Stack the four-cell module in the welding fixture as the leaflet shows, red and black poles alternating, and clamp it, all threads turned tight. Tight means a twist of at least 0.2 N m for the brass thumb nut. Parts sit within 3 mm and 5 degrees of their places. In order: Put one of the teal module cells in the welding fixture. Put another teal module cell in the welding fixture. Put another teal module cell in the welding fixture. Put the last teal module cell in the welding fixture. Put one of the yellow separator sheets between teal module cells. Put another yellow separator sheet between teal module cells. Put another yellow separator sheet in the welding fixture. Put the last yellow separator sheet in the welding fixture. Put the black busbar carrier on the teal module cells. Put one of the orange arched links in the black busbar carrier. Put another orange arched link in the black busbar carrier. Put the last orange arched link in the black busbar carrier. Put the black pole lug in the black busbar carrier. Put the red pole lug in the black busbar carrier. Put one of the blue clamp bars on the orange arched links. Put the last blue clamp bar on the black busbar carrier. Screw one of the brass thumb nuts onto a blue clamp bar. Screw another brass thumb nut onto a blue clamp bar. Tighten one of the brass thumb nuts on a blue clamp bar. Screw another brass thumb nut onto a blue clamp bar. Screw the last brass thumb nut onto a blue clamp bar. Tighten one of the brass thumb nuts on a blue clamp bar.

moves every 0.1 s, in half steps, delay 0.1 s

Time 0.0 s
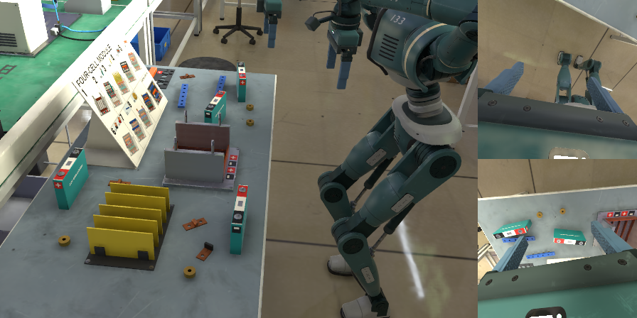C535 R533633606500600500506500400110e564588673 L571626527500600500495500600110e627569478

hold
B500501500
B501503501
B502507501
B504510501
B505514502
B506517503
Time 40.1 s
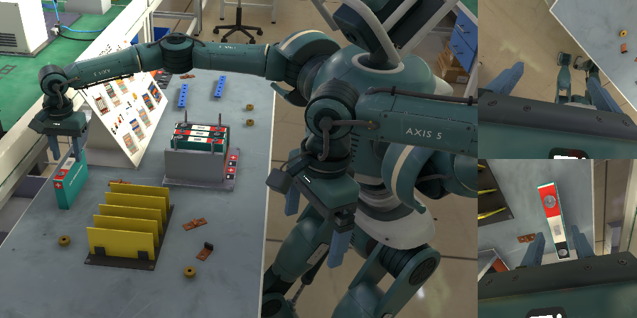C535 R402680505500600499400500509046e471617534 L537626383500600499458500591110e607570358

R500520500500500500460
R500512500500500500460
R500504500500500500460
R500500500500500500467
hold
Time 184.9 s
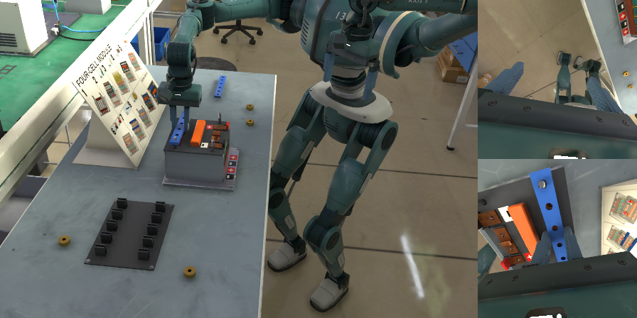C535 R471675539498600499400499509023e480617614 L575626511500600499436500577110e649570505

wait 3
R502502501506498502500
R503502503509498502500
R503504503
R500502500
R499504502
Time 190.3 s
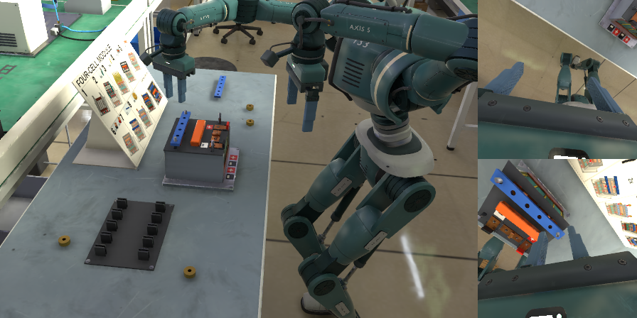C535 R467658553501600502419500559035e513609609 L541626475500600499485501599110e601569432

B507532461
B506530463
B506528466
B505525470
B504522474
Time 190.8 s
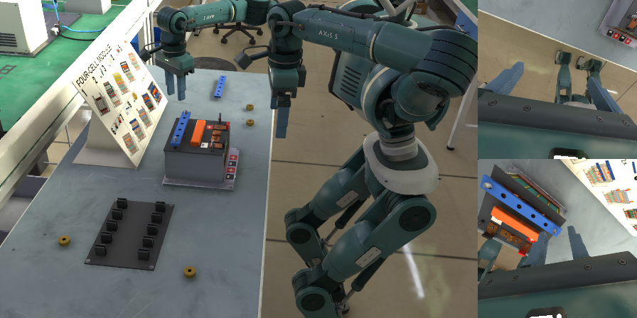C535 R467658556502600502429500570035e521609606 L529626469500600500499500600110e583569417

B503518477
B503515482
B502511486
B501508490
hold
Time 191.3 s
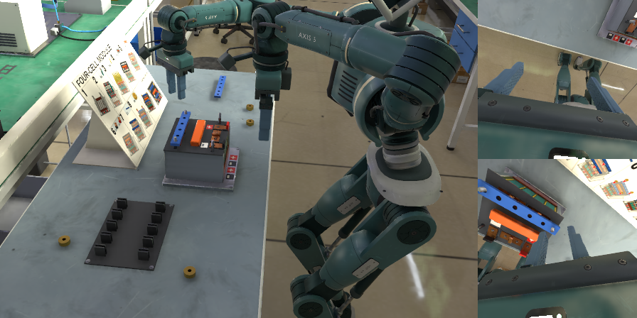C535 R467659558502600502434500575035e525609603 L522626466500600500507500600110e572569410

hold
hold
hold
hold
R506506521500496500505
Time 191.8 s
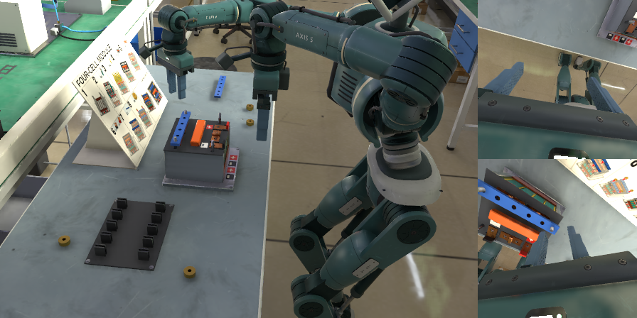C535 R467659558502600502435500576035e526609603 L522626466500600500508500600110e571569410

R513512547500490500500
R519522581500484500500
R525528601499480502500
R529530615499478502500
R530530617500476500500
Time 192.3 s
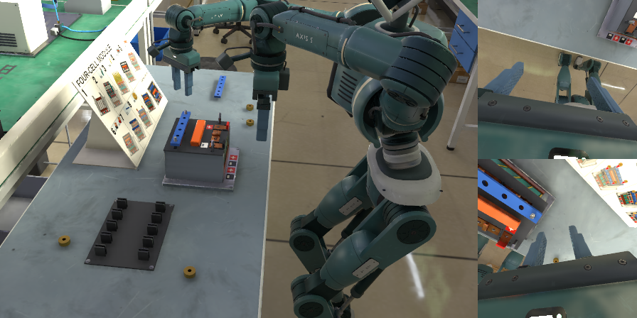C535 R471663573501600502427500568040e531612617 L522626466500600500508500600110e571570410

R532532618500476500500
R532532618500476500500
R531532619500476500500
R531532619500476500500
R530532617500476500500
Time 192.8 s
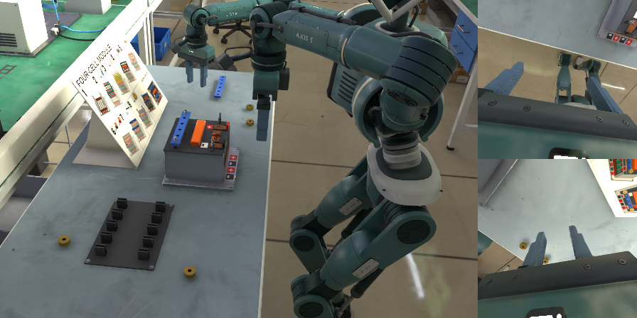C535 R479671604500600501414500551040e546616638 L522626466500600500508500600110e571570410

R530532617500476500500
R532532618500476500500
R532532618500476500500
R532532618500476500500
R530532617500476500500e540502521
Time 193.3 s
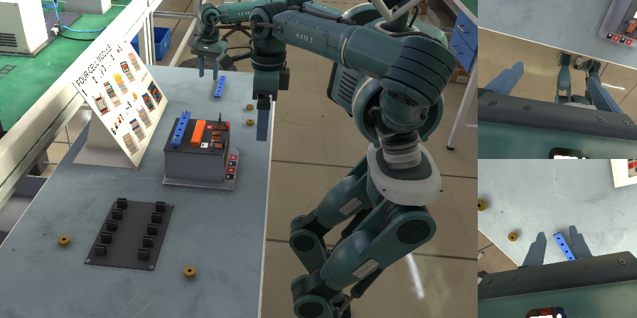C535 R487680635500600501405500531040e561620649 L522626466500600500508500600110e571570410

R530534608500478500500
R526536597500480500500
R519540574500484500500
R513542553500488500500
R508540528
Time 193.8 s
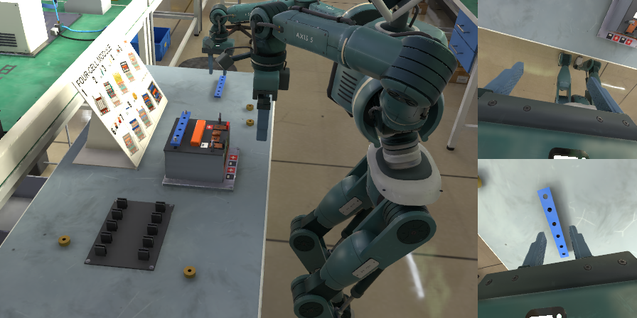C535 R494689662500600500401500512040e568622653 L522626466500600500508500600110e571569410

R504532511
R500518503
hold
hold
hold
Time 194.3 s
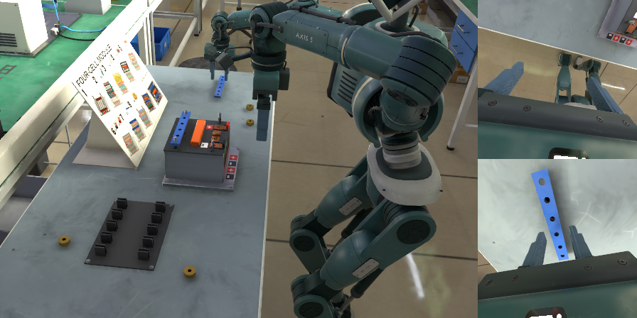C535 R495696666500600500400500510040e567624652 L522626466500600500508500600110e571569410

R504518495502498501500
R508538494
R507542495
R503532497500500500460
R498518499
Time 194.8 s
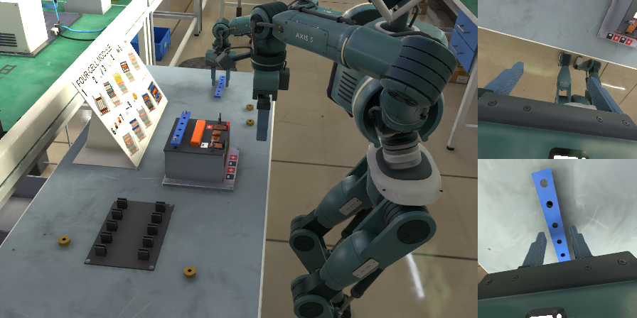C535 R497702665500600500400500509039e567626652 L522626466500600500508500600110e571569410

R500506500
R500500500
hold
hold
R500494500
R500472500
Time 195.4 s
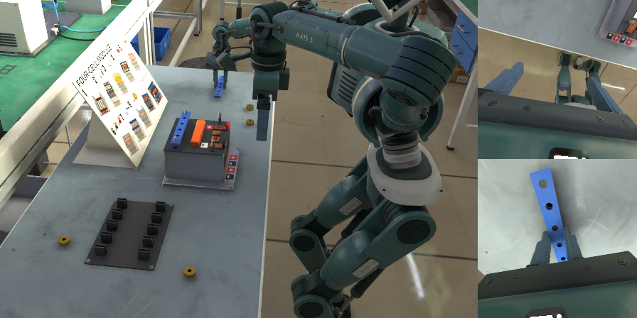C535 R497704665500600500400500509023e567627652 L522626466500600500508500600110e571569410

R500442497
R501408493
R500382487
R501372474
R501374459
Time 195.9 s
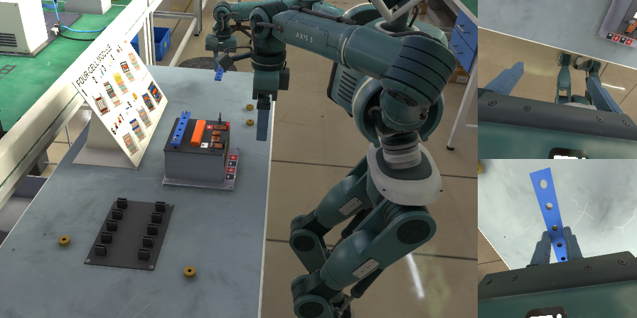C535 R497683663499600501400499509023e570621654 L522626466500600500508500600110e571569410

R500384440e502462501 Le499500502
R500398422
R500420401
R498444384
R499468374
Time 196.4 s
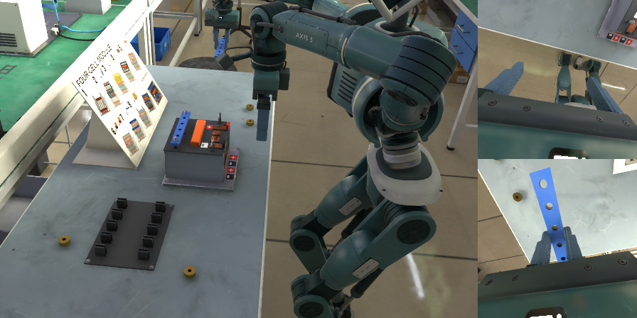C535 R497657643500600501400499509023e571613654 L522626466500600500508501600110e571569410

R500486369
R501496365
R501500365e452490473
R499500367e443490465
R498500365e438492459
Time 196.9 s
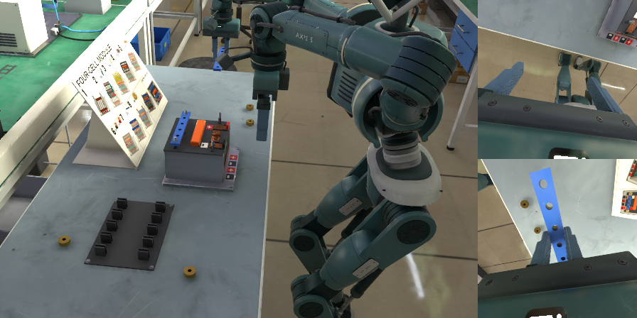C535 R497654612500600501400500509023e561611649 L522626466500600500508500600110e571570410

R499500367497500500500e438492453
R501500368e435490443
R499498367
R501500365
R501502368
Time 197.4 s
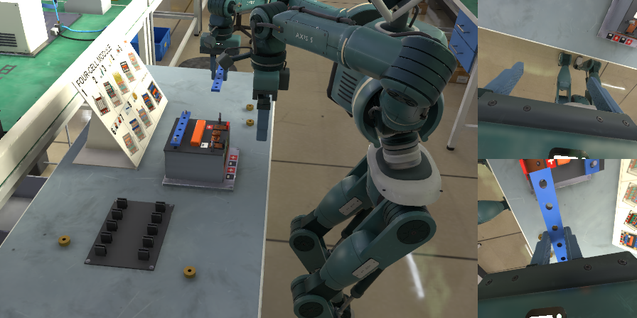C535 R497654577500600500400500509023e543608635 L522626466500600500508500600110e571570410

R501508371
R500518375
R500530388
R500544416
R501552446
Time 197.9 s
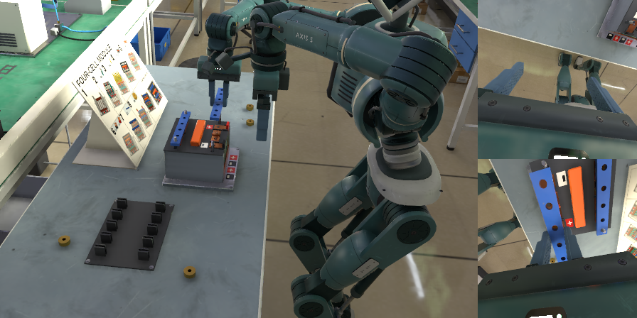C535 R497658543500600500400500509023e528609611 L522626466500600500508501600110e571569410

R499548473
R499536492
R500520500
hold
R500500500
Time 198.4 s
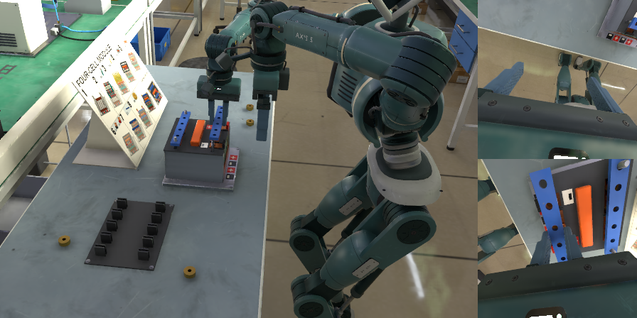C535 R497668536499600500400499509023e526614605 L522626466500600500508500600110e571569410

hold
R499500502
R496502502501502498500
R493504505
R495504503
R497504503
R499506502
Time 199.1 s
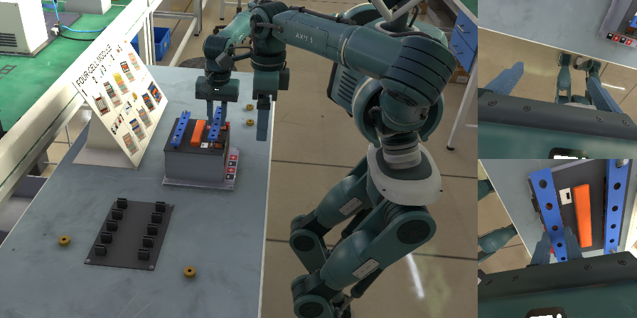C535 R496669537500600501400500510023e526614605 L522626466500600500508500600110e571569410

R500508500
R500510500
R500512500
R500512500
R500510500
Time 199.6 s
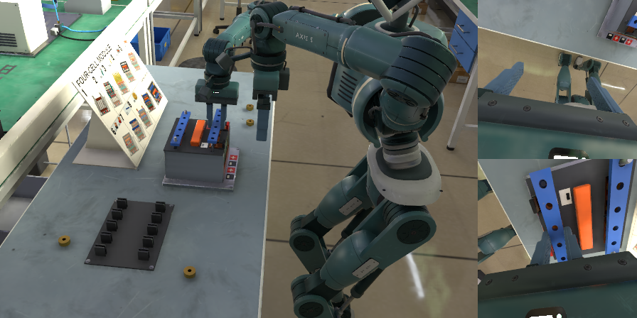C535 R496671537500600501400500510023e526616605 L522626466500600500508500600110e571569410

R500510500
R500512500
R500512500
R500510500
R500510500
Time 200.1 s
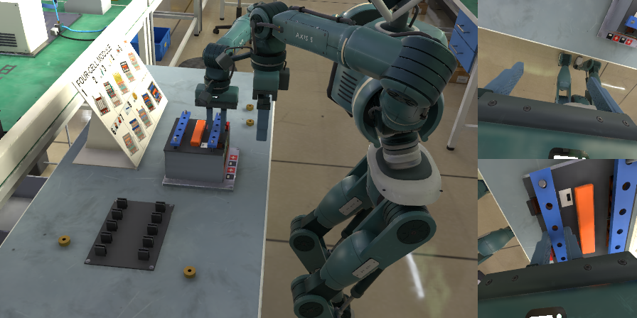C535 R496675537500600501400500510023e526617605 L522626466500600500508500600110e571569410

hold
R500500500
hold
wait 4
R500500500500500500512
hold
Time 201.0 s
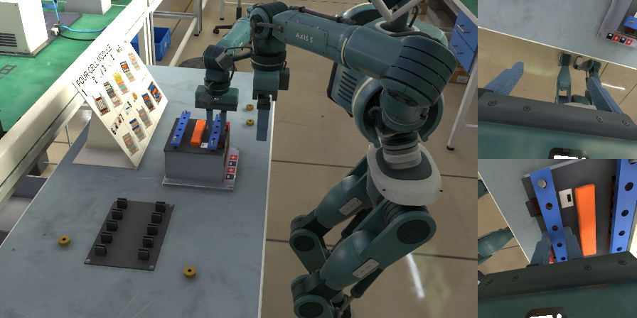C535 R496676537500600501400500510023e526618605 L522626466500600500508500600110e571569410

hold
hold
hold
R500482500
R500460500500500500509
R502438504500498500500
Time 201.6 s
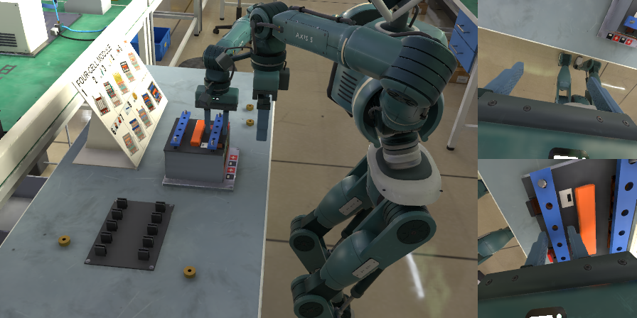C535 R496675537500600501400500510035e526617605 L522626466500600500508500600110e571569410

R504430511
R509444536500492500500
R519472568500486500500
R529500597500480500500
R531516612500476500500
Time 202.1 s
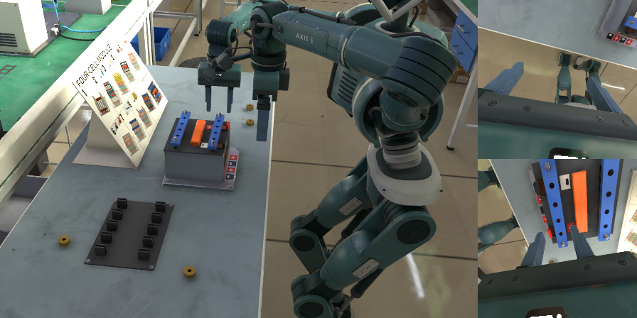C535 R498661544500600501400500504044e529611612 L522626466500600500508500600110e571570410

R532526618501474498500
R532530618501476498500
R532530618501476498500
R533530619501476498500
R535530618502476501500e595508574
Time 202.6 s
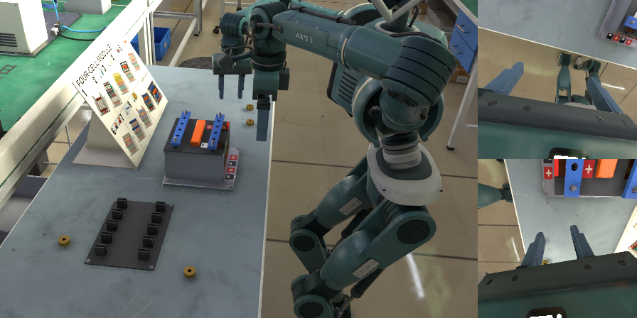C535 R506666571500600500401500484044e546615638 L522626466500600500508500600110e571570410

R533530616502476501500e597504565
R533528616501474498500
R535528618501474498500
R533530619501476498500
R532534615500476500500
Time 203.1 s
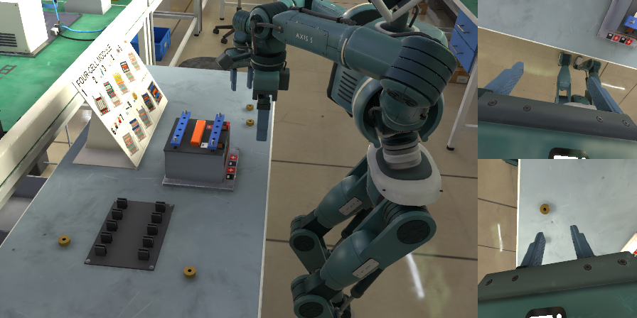C535 R515674602500600500408500462044e572618655 L522626466500600500508500600110e571570410

R529544600500478500500
R523556579503482500500
R513564550503490500500
R505566522500496500500
R500556503
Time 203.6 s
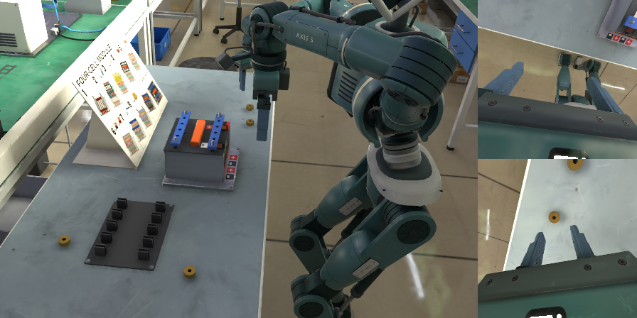C535 R522687629500600500417500445044e589619659 L522626466500600500508500600110e571570410

R498542499
R498524499
hold
hold
hold
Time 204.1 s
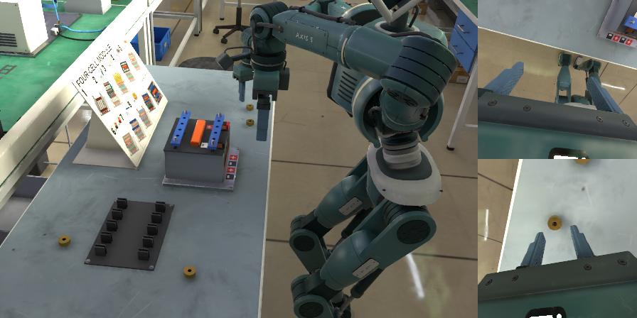C535 R522697629500600500417500444044e588621659 L522626466500600500508500600110e571570410

R504508495500512500500
R509518492500524500500
R509528492500524500500
R508532494500518500500
R504530495500510500500
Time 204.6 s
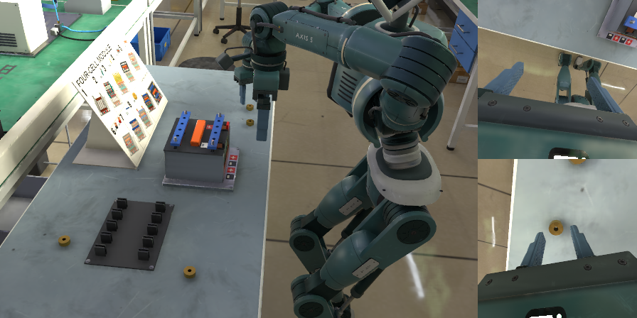C535 R523699628500600500411500454044e588622659 L522626466500600500508500600110e571569410

R501524498500504500460
R500514500500500500460
R500504500500500500460
R500500500
hold
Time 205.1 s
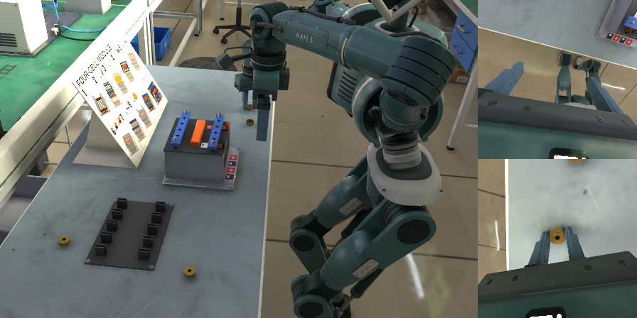C535 R524705627500600500409500459026e587623658 L522626466500600500508500600110e571569410

hold
R500496500
R500472500
R498442499
R495408493500498500500
R494386485500494500500
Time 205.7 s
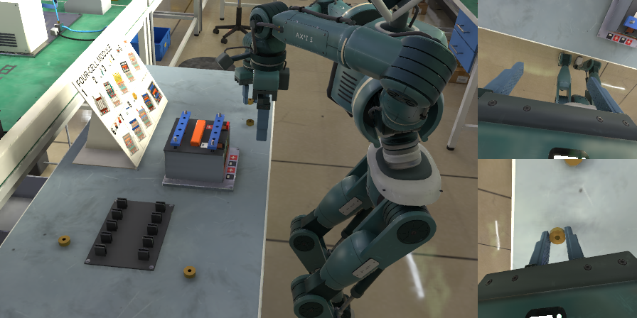C535 R524697627500600500409500459026e588622659 L522626466500600500508500600110e571570410

R488376474500488500500e492476501
R481378458501482498500e467476496
R467390436501472498500e437478489 Le500496500
R459410419501466498500e414480478
R450438401498458499500e398482467
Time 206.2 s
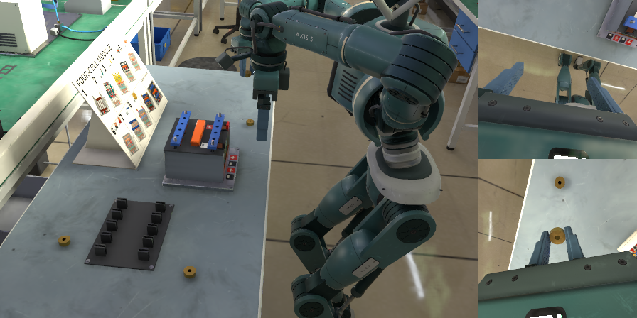C535 R519669618500600501415500447026e583616658 L522626466500600500508500600110e571569410

R443462390498454499500e391482456
R441484383500452500500
R438494381499450502500
R440500382499450502500
R440502382499450502500
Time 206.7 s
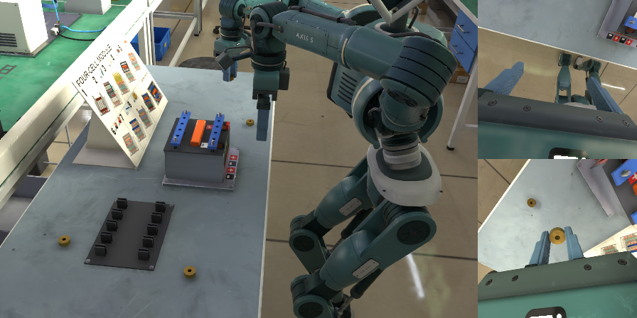C535 R503659587500600501448501415026e554612645 L522626466500600500508501600110e571570410

R441502380499450502500
R439500379499450502500
R438500381499450502500
R440502382499450502500
R440502382499450502500
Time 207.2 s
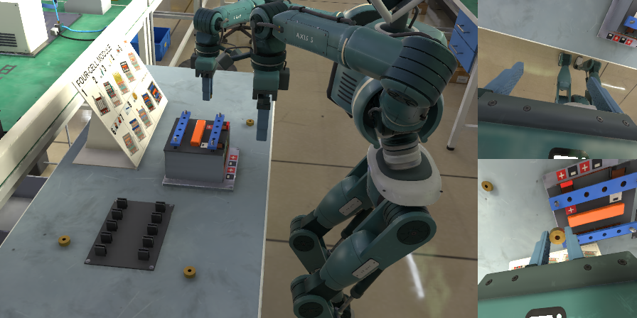C535 R488660555500600501491501400026e532612619 L522626466500600499508501600110e571570410

R440502385499450502500
R444504393499454502500
R450510404500458503500
R459520424500466503500
R468530442499474502500
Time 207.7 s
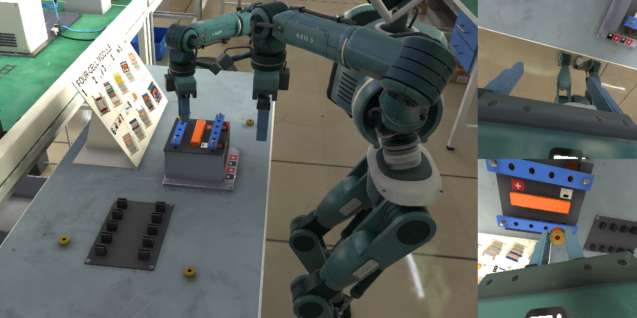C535 R474661527500600501533501406026e523612586 L522626466500600499508501600110e571570410

R479532466499486502500
R489530485499494502500
R494520498
hold
hold
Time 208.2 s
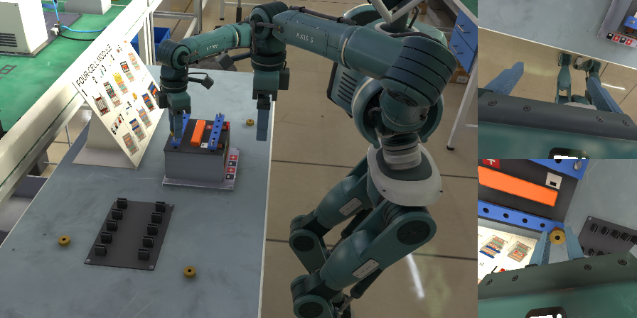C535 R470667520499600500542500409026e523615573 L522626466500600500508500600110e571570410

hold
R499500502500498500500
R497504503503498500500
R497506503
hold
R499504502
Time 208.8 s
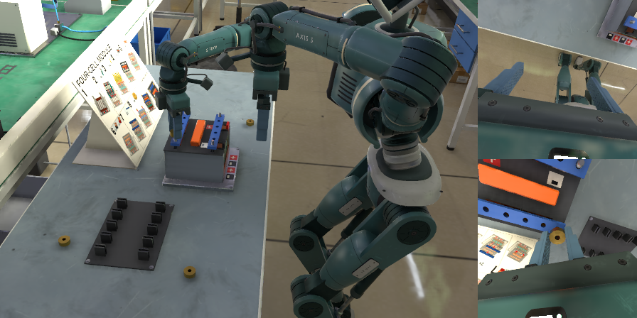C535 R469668521500600501542501409026e523615573 L522626466500600500508500600110e571570410

R500508500
R500510500
R500510500
R500508500
hold
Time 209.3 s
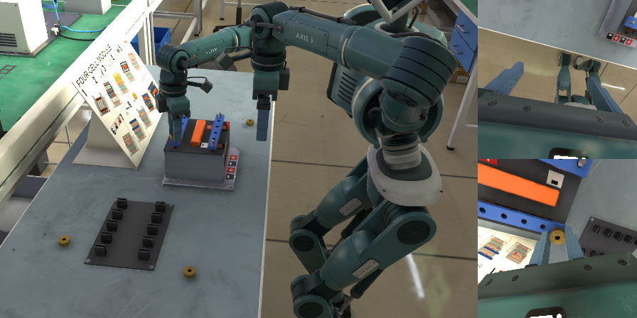C535 R469670521499600501542501409026e523616573 L522626466500600500508500600110e571570410

R500502500
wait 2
R500502500500548500500
R500502500500596500500
R498502499500618500500
R498502499500620500500
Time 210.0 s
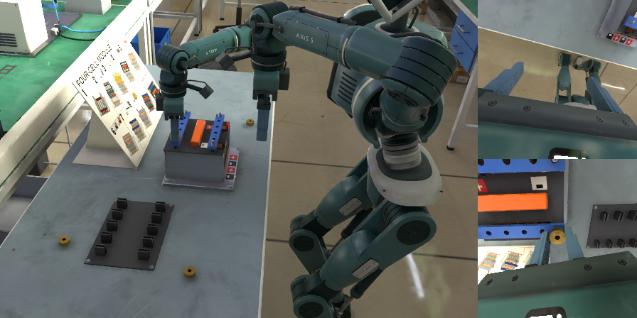C535 R469670521500600501500501400026e523616573 L522626466500600500508500600110e571570410

R498502499500620500500
R498502499500618500500
R497502500500618500500
R497502500502620501500
R497502500502620501500
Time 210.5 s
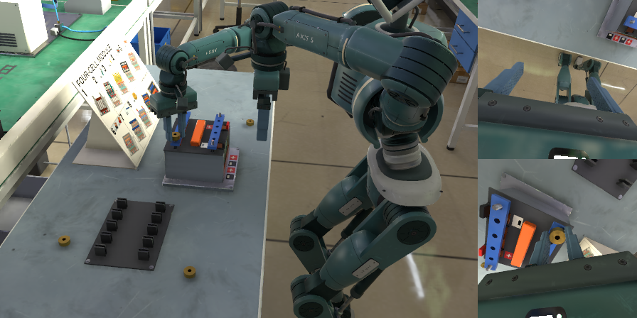C535 R469670520500600501417500444026e523616572 L522626466500600500508500600110e571570410

R499502502500620500500
R499502502499620502500
R499502502502620501500
R499502502502620501500
R499502502502620501500
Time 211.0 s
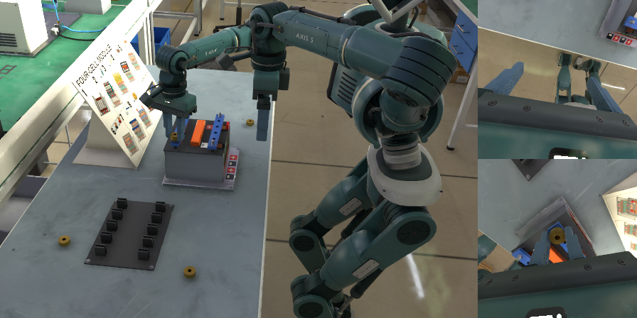C535 R469670520500600501418499557026e523616572 L522626466500600500508500600110e571570410

R499502502500618500500
R500502503502618501500
R500502503502620501500
R500502503500618500500
R500502503500618500500
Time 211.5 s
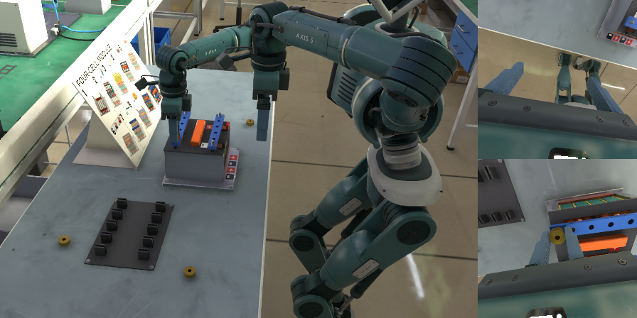C535 R469671521500600501512499599026e523616572 L522626466500600500508500600110e571570410

R502502501500620500500
R502502501500620500500
R502502501500620500500
R502502501500620500500
R502502501500620500500
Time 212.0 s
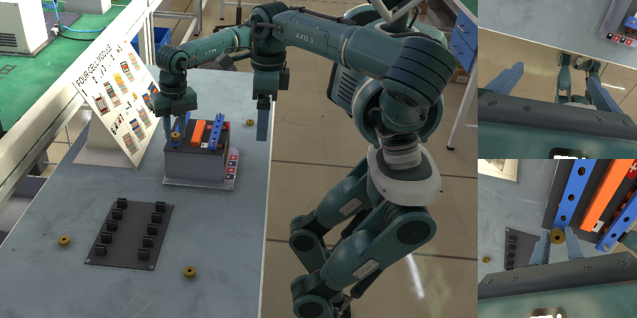C535 R469671521500600501593500536026e523616572 L522626466500600500508500600110e571570410

R502502501500620500500
R500502500500604500510
R500502500500526500508
R500502500500438500500
R500500500500394500500
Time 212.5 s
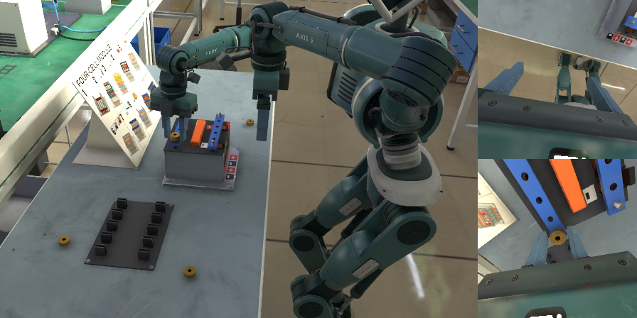C535 R469671521500600501596501473034e523617573 L522626466500600500508500600110e571570410

R500500500500386500500
R498500499500386500500
R498500499500386500500
R498500499500386500500
R500500500500386500500
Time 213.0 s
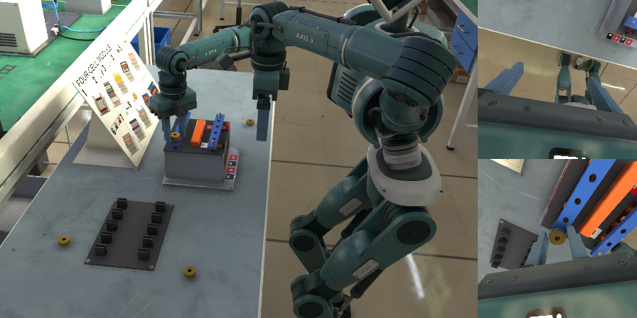C535 R469671521500600501573499569034e523617572 L522626466500600500508500600110e571570410

R500500500500386500500
R500500500500386500500
R498500499500386500500
R498500499500386500500
R500500500500386500500
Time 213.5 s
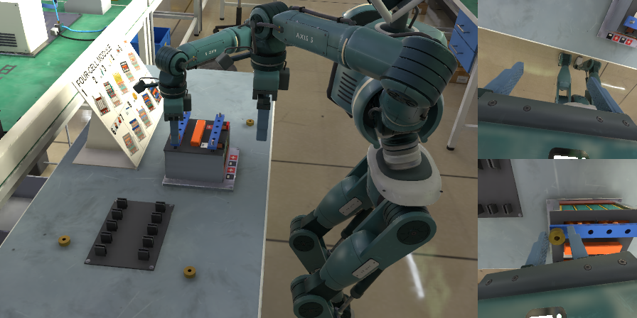C535 R469671521500600501478499597034e523616572 L522626466500600500508500600110e571570410

R500500500500384500500
R500500500500386500500
R501500498500386500500
R501500498500384500500
R500498500500386500500
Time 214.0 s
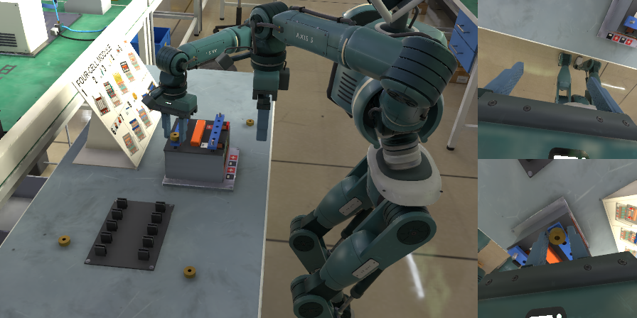C535 R469671520499600501404499529034e523616572 L522626466500600500508500600110e571570410

R500500500500386500500
R500500500500386500500
R500500500501386498500
R500500500501386498500
R501500498500386500500
